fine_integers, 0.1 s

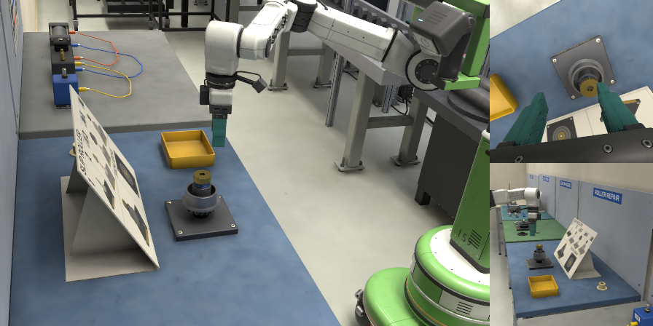R 898 20 223, -1 0 -100, 28 96 0, 66. Base. Camera 1286 1124 816, -33 -80 -49, -94 34 8
89840,1993,22319,-4391,-31028,38,6600,0,0,0

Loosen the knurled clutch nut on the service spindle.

92404,4252,19574,-4951,-31065,10,6600,-1,-1,1
